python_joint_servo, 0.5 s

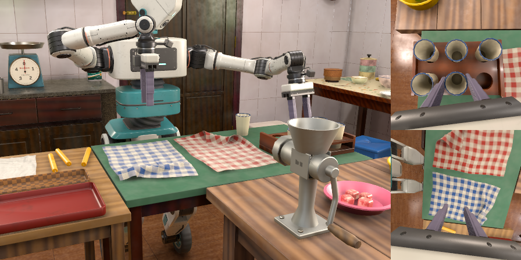R joints 107 31 -86 94 -74 102 -24, 451 -123 962, 0 0 -100, 100 0 0, 50. L joints 72 58 -57 77 71 -92 23, 571 452 845, 24 4 -97, 17 -99 0, 61. Torso joints 246. Base. Camera 1796 -519 1240, -89 38 -26, 39 92 1
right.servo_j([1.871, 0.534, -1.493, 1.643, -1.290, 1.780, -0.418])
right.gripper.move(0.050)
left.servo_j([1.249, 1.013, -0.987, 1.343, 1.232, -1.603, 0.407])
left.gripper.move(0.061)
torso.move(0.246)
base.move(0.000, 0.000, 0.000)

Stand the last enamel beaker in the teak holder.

right.servo_j([1.871, 0.535, -1.492, 1.644, -1.290, 1.780, -0.418])
left.servo_j([1.270, 1.007, -0.983, 1.340, 1.233, -1.624, 0.406])
left.gripper.move(0.081)
